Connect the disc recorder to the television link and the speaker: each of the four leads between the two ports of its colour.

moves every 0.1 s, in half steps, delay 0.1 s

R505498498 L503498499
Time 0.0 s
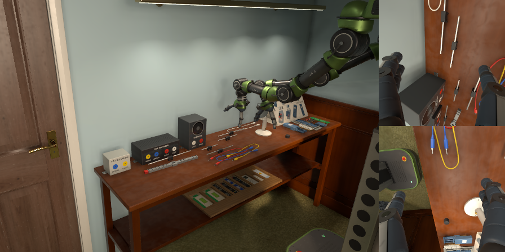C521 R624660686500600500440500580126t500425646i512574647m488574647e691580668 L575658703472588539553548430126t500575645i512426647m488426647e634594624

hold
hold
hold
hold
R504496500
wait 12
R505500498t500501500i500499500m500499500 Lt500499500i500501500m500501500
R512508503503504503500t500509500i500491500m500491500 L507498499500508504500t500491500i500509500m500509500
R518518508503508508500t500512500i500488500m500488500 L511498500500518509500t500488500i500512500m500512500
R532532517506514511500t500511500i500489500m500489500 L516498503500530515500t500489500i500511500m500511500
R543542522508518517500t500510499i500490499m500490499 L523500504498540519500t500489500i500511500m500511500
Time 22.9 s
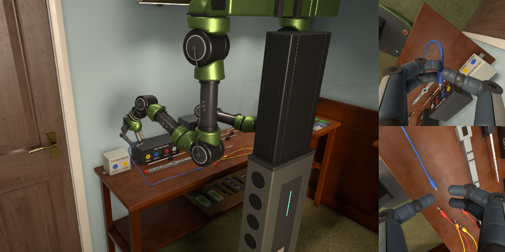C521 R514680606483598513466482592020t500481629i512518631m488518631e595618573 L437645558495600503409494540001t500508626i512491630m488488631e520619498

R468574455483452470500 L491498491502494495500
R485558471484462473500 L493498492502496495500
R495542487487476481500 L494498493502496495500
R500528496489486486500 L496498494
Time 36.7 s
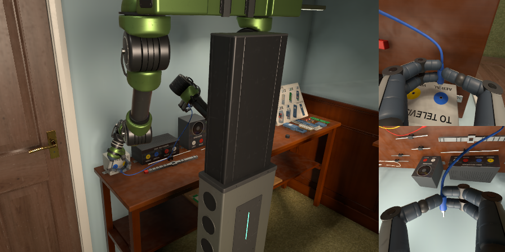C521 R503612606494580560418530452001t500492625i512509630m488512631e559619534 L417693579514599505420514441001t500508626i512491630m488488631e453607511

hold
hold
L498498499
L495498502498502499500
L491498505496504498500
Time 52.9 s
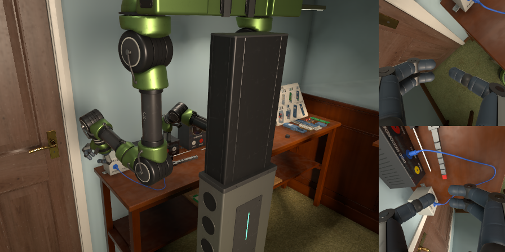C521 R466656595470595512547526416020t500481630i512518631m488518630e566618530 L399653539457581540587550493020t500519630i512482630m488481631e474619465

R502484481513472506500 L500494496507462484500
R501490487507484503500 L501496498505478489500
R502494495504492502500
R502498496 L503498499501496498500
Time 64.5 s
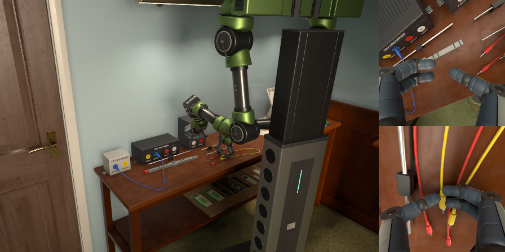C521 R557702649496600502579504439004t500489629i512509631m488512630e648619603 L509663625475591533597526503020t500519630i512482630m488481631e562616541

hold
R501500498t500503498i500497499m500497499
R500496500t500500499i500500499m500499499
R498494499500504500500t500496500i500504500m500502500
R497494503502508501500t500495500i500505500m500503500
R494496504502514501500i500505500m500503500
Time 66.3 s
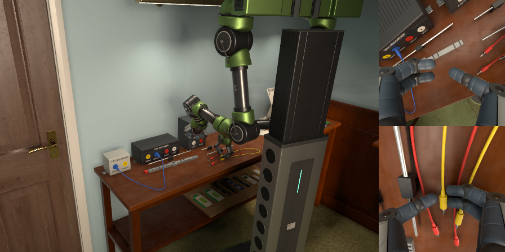C521 R556702649496600503573505431014t500484629i512515631m488515631e646619604 L509663625475591533597526503020t500519630i512482630m488481631e562616541

Rt500505500i500495500m500495500
hold
Rt500505500i500495500m500495500
Rt500499500i500495500m500499500
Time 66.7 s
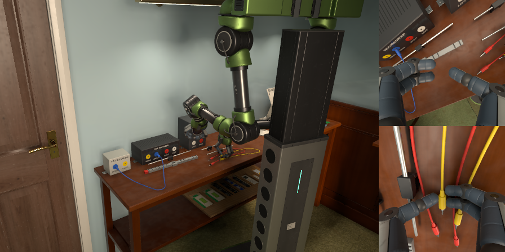C521 R556702649496600503573505431008t500487629i512512631m488512631e646619604 L509663625475591533597526503020t500519630i512482630m488481631e562616541

Rt500506497i500495498m500495498
Rt500516488i500488492m500487492
Rt500524480i500482487m500480487
Rt500524479i500480486m500479486
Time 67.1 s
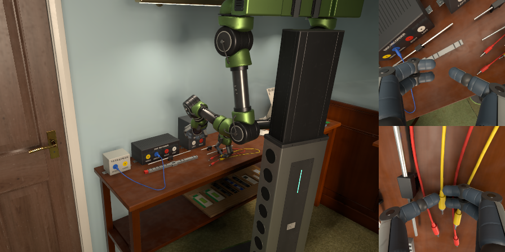C521 R556702649496600503573505431004t500489628i512510631m488511631e646619604 L509663625475591533597526503020t500519630i512482630m488481631e562616541

Rt500520483i500481487
Rt500520483
hold
hold
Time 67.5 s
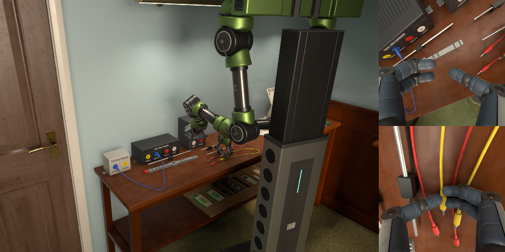C521 R556702649496600503573505431001t500492626i512509630m488511630e646619604 L509663625475591533597526503020t500519630i512482630m488481631e562616541

R500490496 L522500505496506498500
R502474495 L543502511493512497500
R514448502501502498500 L566504519490520493500
R532420512502508496500 L580506521488524492500
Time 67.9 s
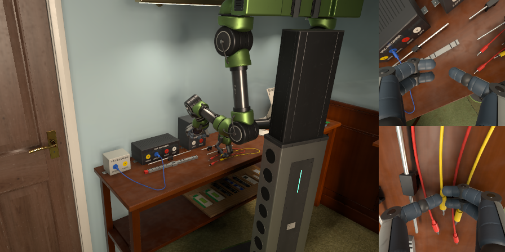C521 R556700649496600503573505431001t500492626i512509630m488511630e646619604 L513663626477592531597525499020t500519630i512482630m488481631e561616540

R556396527502514495500 L587506522488526492500
R574382540504520495500 L587506522488526492500
R590376549505524494500 L583506520490524493500
R597376553506528492500 L579506520490524493500
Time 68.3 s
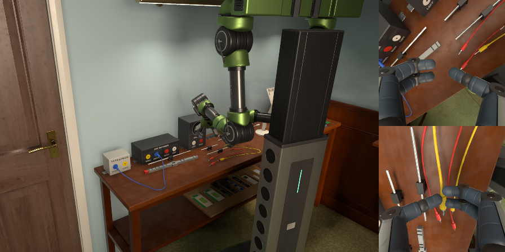C521 R565684654499600505567504426001t500492626i512509630m488511630e653619601 L527664630485595527597520484020t500519630i512482630m488481631e556616540

R604382556506530492500 L577504520490522493500
R610388559508530493500 L574504521490522493500
R615394561509532491500 L575506519492522494500
R619400563510534492500 L574506521492522494500
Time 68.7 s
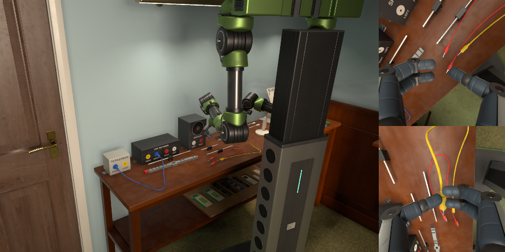C521 R582664663503600508554505416001t500492626i512509630m488511630e659618596 L540665633491597523594516470020t500519630i512482630m488481631e551617542

R624408565511536490500 L576508521491524496500
R630418568511536490500 L578510522491524496500
R634430572513540491500 L583512525491526496500
R637442575513542491500 L588514529491526496500
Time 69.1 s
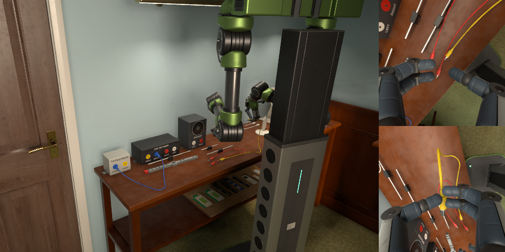C521 R602650674510599512537508407001t500492626i512509630m488511630e660617591 L552667637496598519590512457020t500519630i512482630m488481631e548618547

R641456577515544491500 L593518533491528496500
R644464581515544491500 L595524539488530497500
R645474583514544493500 L596532546488534497500
R645480583516544494500 L597542553487538499500
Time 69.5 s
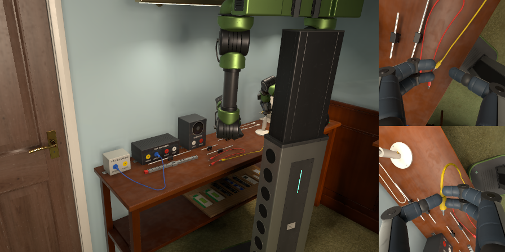C521 R625642687517597516514514402001t500492626i512509630m488511630e656617588 L567670642500599514582508443020t500519630i512482630m488481631e546619557

R640486579514544498500 L596552559485540500500
R629490574513540500500 L592560559483542499500
R612494564512534503500 L583564555482542501500
R592496553511528505500 L571564547485540500500
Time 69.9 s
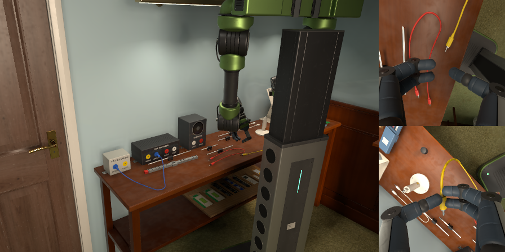C521 R647640700521596518491520403001t500492626i512509630m488511630e650618592 L583679652502600504567502425020t500519630i512482630m488481631e550617576

R575498543507522508500 L552562535487534500500
R560498536506518507500 L536560523489526500500
R550498529505516509500 L520556509
R539498524503512508500 L506552501498506499500
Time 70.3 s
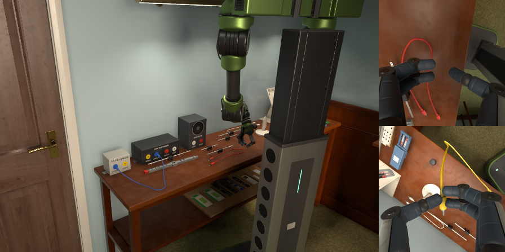C521 R659640707519596519478523405001t500492626i512509630m488511630e648619597 L592690658501600496552496414020t500519630i512482630m488481631e557612594

R526498514502508505500 L499536497
hold
hold
hold
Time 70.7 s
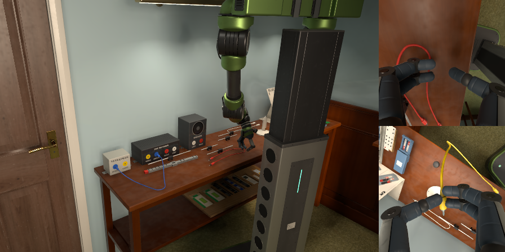C521 R663640710517597519473523407001t500492626i512509630m488511630e648619601 L592696658502600496550495414020t500519630i512482630m488481631e558610598

hold
hold
hold
R497496497
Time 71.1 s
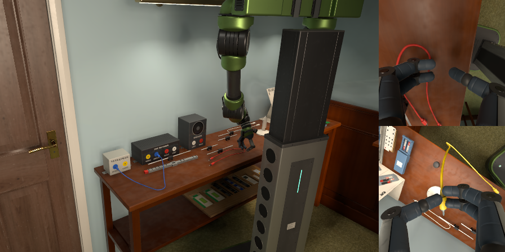C521 R663640710517597519473523407001t500492626i512509630m488511630e648619601 L592696658502600496550495414020t500519630i512482630m488481631e558610598

hold
hold
R497498497
hold
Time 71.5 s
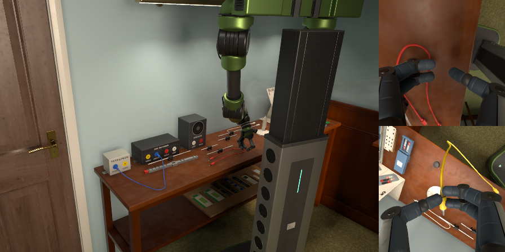C521 R663640710517597519473523407001t500492626i512509630m488511630e648619601 L592696658502600496551495414020t500519630i512482630m488481631e558610598

hold
hold
hold
hold
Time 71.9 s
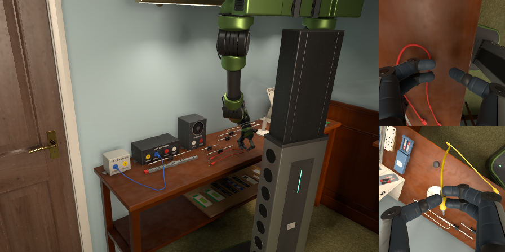C521 R663640710517597519473523407001t500492626i512509630m488511630e648619601 L592696658502600496551495414020t500519630i512482630m488481631e558610598

R497498497
R495498496 B500498500
R492498494 B500497500
R490498493 B500495500
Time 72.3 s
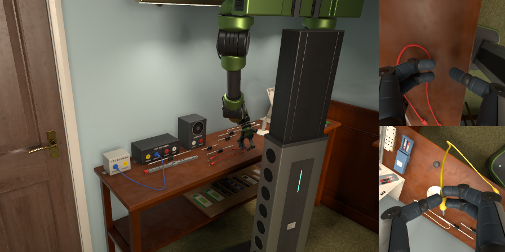C521 R663640710517597519473523407001t500492626i512509630m488511630e648619601 L592696658502600496550495414020t500519630i512482630m488481631e558610599

R486498492 B500494500
R484498491 B499493500
R481498489 B499492500
R477498487 B500490500
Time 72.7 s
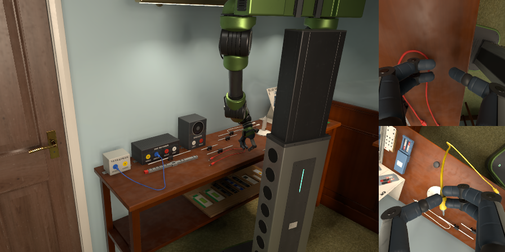C521 R663640710517597519473523407001t500492626i512509630m488511630e650619601 L595696659502600496550495414020t500519630i512482630m488481631e561610599

R473498488 B500489500
R470500489 B499488500
R466498487 B499487500
R466498482 B500486500
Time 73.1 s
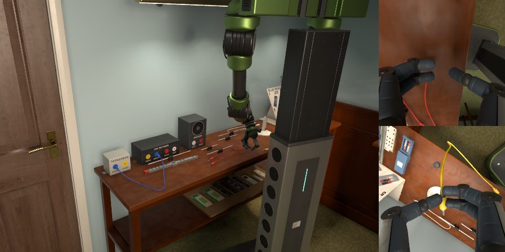C521 R664640710517597519473523407001t500492626i512509630m488511630e655619601 L599696661502600496550495414020t500519630i512482630m488481631e565610601

R464498482 B500485500
R462500483 B499485500
R460498482 B499485500
R460498482 B499484500
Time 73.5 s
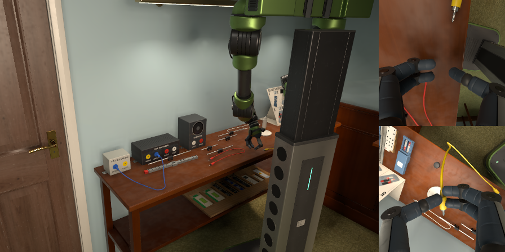C521 R664640710517597519473523407001t500492626i512509630m488511630e662619602 L606696663502600496551495414020t500519630i512482630m488481631e571610603

R458498481 B500483500
R458498481 B500483500
R458498481 B499484500
R457498483 B499484500
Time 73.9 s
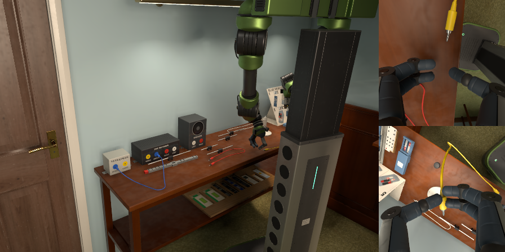C521 R664640710517597519473524407001t500492626i512509630m488511630e669619604 L613696666502600496550495414020t500519630i512482630m488481631e578610606

R458498481 B499484500
R458498481 B500484500
R460498482 B500485500
R462498483 B499486500
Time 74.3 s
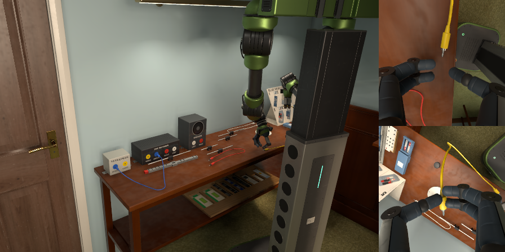C521 R664640710517597519473524407001t500492626i512509630m488511630e677619606 L619696669502600496551496414020t500519630i512482630m488481631e585610609

R464498483 B499486500
R466498482 B500487500
R468498483 B500488500
R469500486 B499489500
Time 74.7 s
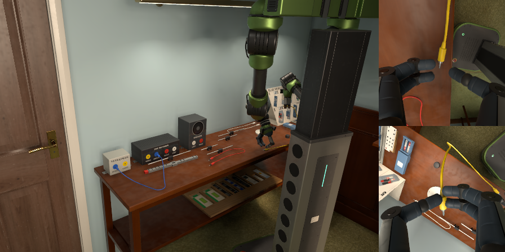C521 R664640710517597519473524407001t500492626i512509630m488511630e683619608 L625696671502600496551496414020t500519630i512482630m488481631e590610611

R471498487 B499490500
R477498487 B500492500
R480498491 B500493500
R482498492 B500494500
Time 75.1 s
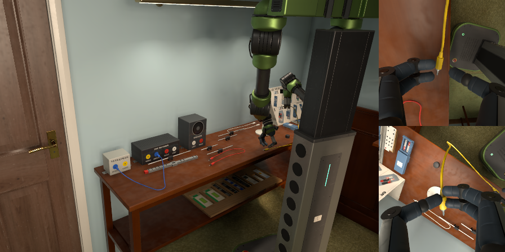C521 R664640710517597519473524407001t500492626i512509630m488511630e687619611 L629696672502600496551496414020t500519630i512482630m488481631e594610612

R485498493 B500496500
R490498493 B500497500
hold
hold
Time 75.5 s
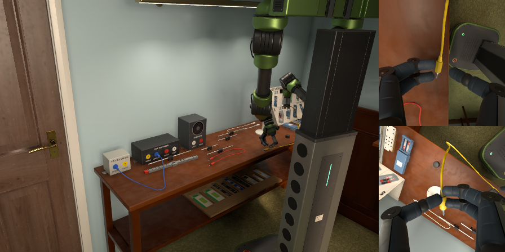C521 R663640710517597519473523407001t500492626i512509630m488511630e689619612 L630696673502600496551495414020t500519630i512482630m488481631e596610613

hold
hold
L498504499500504500500
L497508501500510500500
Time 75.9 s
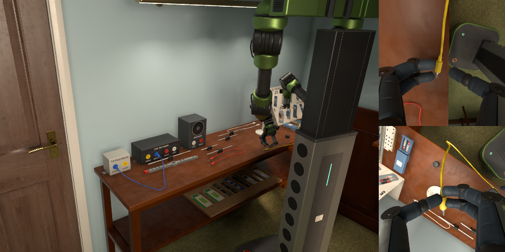C521 R663640710517597519473523407001t500492626i512509630m488511630e689619612 L630696673502600496550495414020t500519630i512482630m488481631e596610613

L497510501500512500500
L497512503500514500500
L499512502
L500514500503506499500
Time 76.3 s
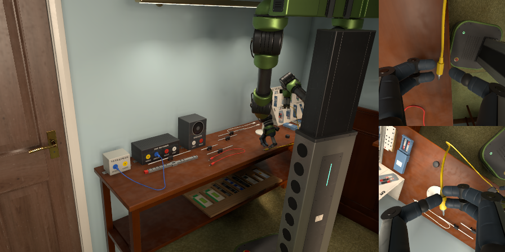C521 R663640710517597519473523407001t500492626i512509630m488511630e689619612 L630698673501600495545495411020t500519630i512482630m488481631e597608615

L499514497
L499514497
L499512497
L498512499500500500500
